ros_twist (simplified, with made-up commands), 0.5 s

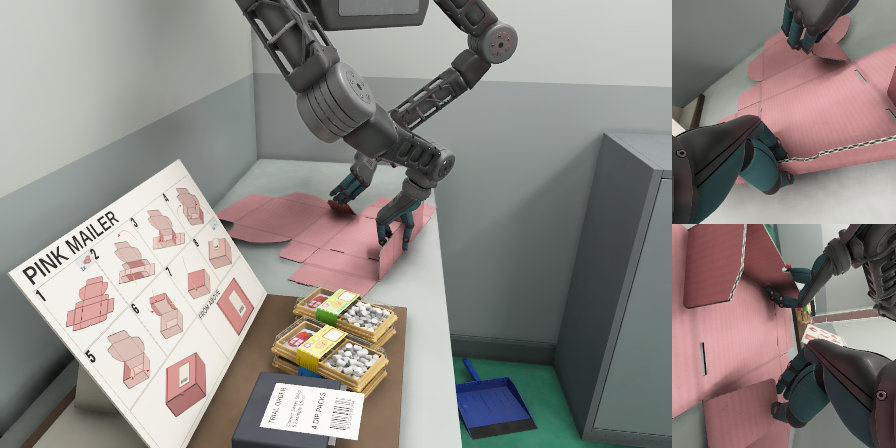R 107 -121 869, 48 50 -72, -70 72 3, 11, tips 15 26 123, 21 51 124, 4 51 125, -12 52 121. L -108 -82 820, -19 -13 -97, -79 -57 23, 0, tips 14 -35 124, 21 -46 122, 4 -53 125, -12 -57 122. Base. Camera -717 851 1358, 60 -69 -40, -75 -66 1

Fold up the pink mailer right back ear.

right_twist: {linear: {x: -0.001, y: -0.001, z: -0.001}, angular: {x: 0.01, y: -0.01, z: 0.00}}
right_gripper: {position: 0.000}
right_thumb: {thumb_x: 0.002, thumb_y: 0.023, thumb_z: -0.005}
right_index: {index_x: -0.002, index_y: -0.017, index_z: -0.005}
right_middle: {middle_x: 0.000, middle_y: -0.015, middle_z: -0.003}
right_ring: {ring_x: 0.000, ring_y: 0.000, ring_z: 0.000}
left_twist: {linear: {x: 0.000, y: 0.000, z: 0.000}, angular: {x: 0.00, y: 0.00, z: 0.00}}
left_gripper: {position: 0.000}
left_thumb: {thumb_x: 0.002, thumb_y: 0.000, thumb_z: 0.000}
left_index: {index_x: 0.001, index_y: -0.005, index_z: 0.004}
left_middle: {middle_x: 0.000, middle_y: 0.000, middle_z: 0.000}
left_ring: {ring_x: -0.001, ring_y: -0.005, ring_z: 0.000}
cmd_vel: {linear: {x: 0.000, y: 0.000}, angular: {z: 0.000}}
